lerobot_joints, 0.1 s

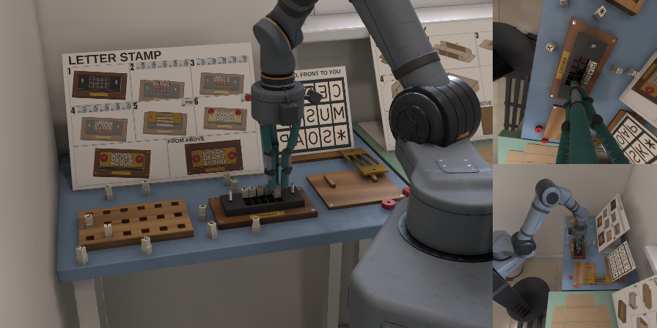R joints 62 -41 30 114 -10 43 -137, 449 -258 64, 0 1 -100, 97 24 0, 14. Torso joints 696. Base. Camera -56 813 658, 43 -80 -43, -89 -46 -2
{"j1.pos": 62.2, "j2.pos": -41.1, "j3.pos": 29.6, "j4.pos": 114.0, "j5.pos": -10.0, "j6.pos": 42.7, "j7.pos": -136.8, "grip.pos": 11, "t1.pos": 696.3, "forward.pos": 0.0, "left.pos": 0.0, "turn_left.pos": 0.0}

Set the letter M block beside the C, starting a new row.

{"j1.pos": 62.3, "j2.pos": -41.1, "j3.pos": 30.0, "j4.pos": 114.1, "j5.pos": -9.8, "j6.pos": 42.1, "j7.pos": -136.7, "grip.pos": 0, "t1.pos": 696.3, "forward.pos": 0.0, "left.pos": 0.0, "turn_left.pos": 0.0}
